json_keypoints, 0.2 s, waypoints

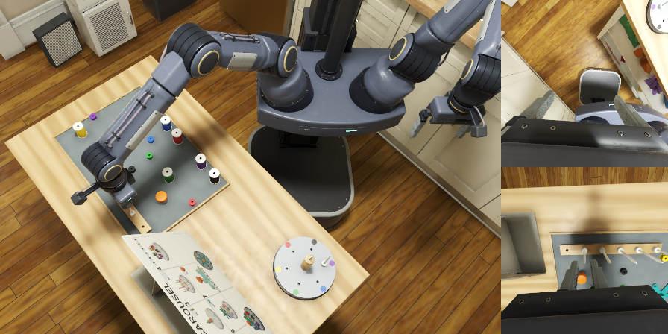R 442 -595 127, 0 0 -100, -72 -70 0, 22. L 319 204 294, 0 0 -100, 0 -100 0, 110. Base. Camera 874 -314 1185, -45 5 -89, 1 100 5
{"right": {"points": [442.0, -594.9, 246.9, 457.0, -580.3, 126.9, 426.7, -609.9, 126.9]}, "left": {"points": [318.4, 204.1, 414.3, 318.5, 139.1, 294.2, 318.7, 269.1, 294.3]}, "base": [0.0, 0.0, 0.000]}

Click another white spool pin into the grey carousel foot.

{"right": {"points": [441.5, -593.8, 206.8, 456.5, -578.8, 86.8, 425.9, -608.8, 86.9]}}
